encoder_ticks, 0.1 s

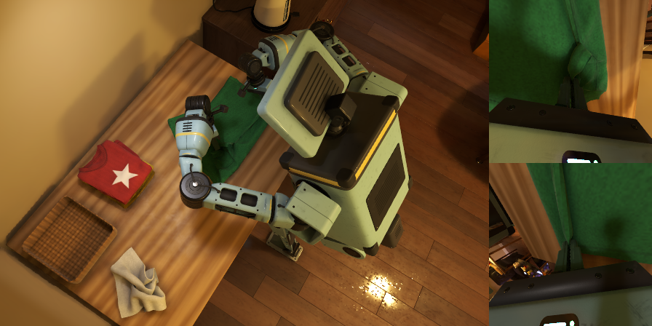R joints 118 32 -87 100 113 -104 -21, 420 -139 26, -52 -2 -86, 86 2 -52, 3. L joints 125 28 -92 89 111 -104 -60, 475 146 38, -45 7 -89, -74 52 41, 4. Torso joints 283. Base. Camera 152 672 1412, 13 -36 -92, -82 -56 10
3388,2417,1063,3180,3332,870,1809,3,3465,2370,999,3060,3314,863,1367,4,283,0,0,2048

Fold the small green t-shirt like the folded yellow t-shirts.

3388,2413,1063,3172,3331,867,1805,0,3462,2363,999,3044,3311,862,1359,6,283,0,0,2048
